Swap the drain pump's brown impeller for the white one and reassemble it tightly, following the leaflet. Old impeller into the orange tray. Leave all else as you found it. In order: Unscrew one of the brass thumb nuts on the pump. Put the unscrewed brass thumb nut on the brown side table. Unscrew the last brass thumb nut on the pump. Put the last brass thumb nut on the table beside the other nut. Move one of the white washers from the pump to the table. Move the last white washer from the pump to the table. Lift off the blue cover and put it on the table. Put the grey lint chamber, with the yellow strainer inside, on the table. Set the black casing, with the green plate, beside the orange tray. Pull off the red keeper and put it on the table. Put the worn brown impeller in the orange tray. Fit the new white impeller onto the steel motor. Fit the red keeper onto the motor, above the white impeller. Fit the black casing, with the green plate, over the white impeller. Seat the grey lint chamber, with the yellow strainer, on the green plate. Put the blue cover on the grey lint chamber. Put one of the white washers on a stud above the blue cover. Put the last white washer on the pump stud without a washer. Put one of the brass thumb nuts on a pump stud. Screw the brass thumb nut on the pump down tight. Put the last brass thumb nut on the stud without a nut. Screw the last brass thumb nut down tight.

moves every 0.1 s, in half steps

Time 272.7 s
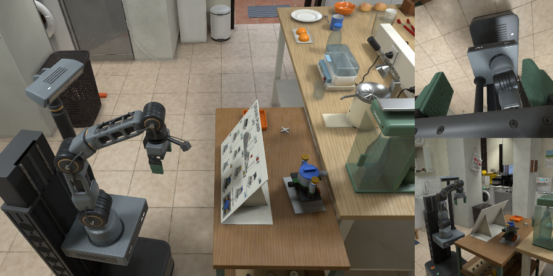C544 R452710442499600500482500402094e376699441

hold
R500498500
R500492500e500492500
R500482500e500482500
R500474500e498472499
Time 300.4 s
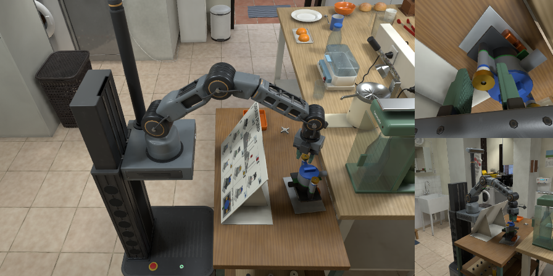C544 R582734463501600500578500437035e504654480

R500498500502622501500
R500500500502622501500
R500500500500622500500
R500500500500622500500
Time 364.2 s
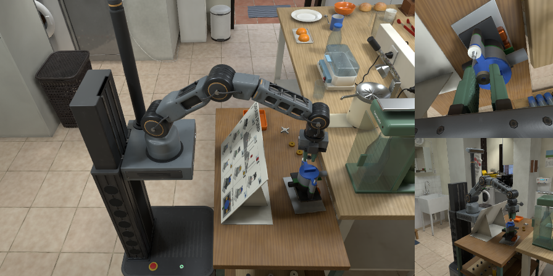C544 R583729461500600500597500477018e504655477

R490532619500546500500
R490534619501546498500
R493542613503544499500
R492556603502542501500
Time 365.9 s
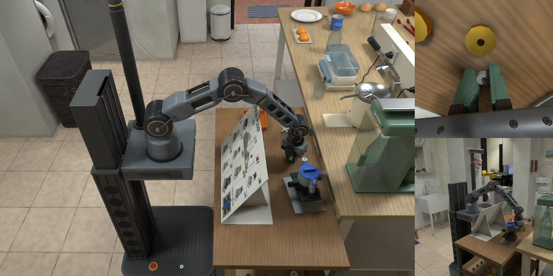C544 R580772496500600500575500434018e514668494

hold
hold
hold
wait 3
R500476500500492500500
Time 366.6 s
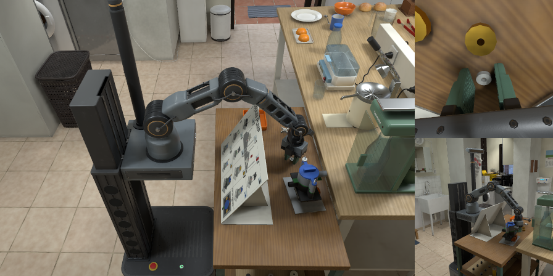C544 R580772496500600500575500434030e514668494

R499450497500480500500
R501418491500458500500
R501402479500438500500
R503398457500428500500
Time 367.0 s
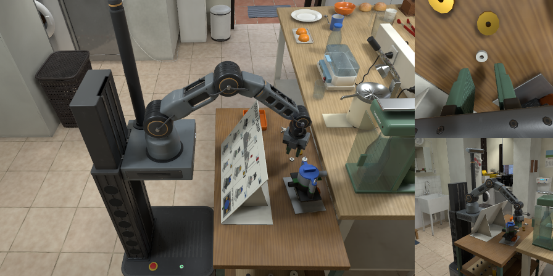C544 R580757494500600500591500458030e509660493

R501406437499428502500
R503414424499438502500
R506418419500452500500
R504422418500468500500
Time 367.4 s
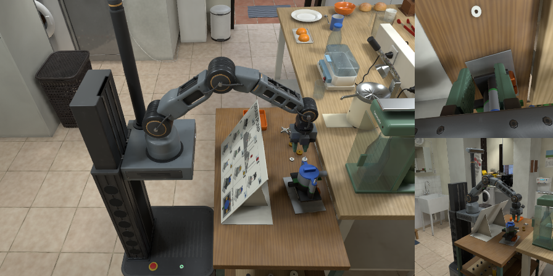C544 R581738479500600500600500502030e504653486

R505426420498480499500
R504442434
R502466452
R502498471
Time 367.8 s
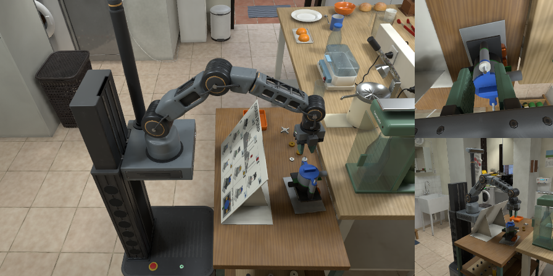C544 R582726465501600500599499511030e502651481

R502522485
R500524496
R500510500
hold
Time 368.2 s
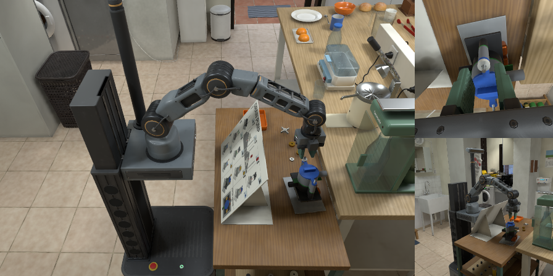C544 R582729463500600500599500510030e503653480

hold
R500516500
R500530500
R501536498
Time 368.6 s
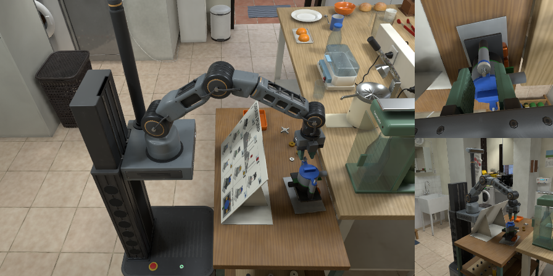C544 R582732463500600500599500510030e503653480

R501530498
R500518500500498500500
hold
R500500500500500500500
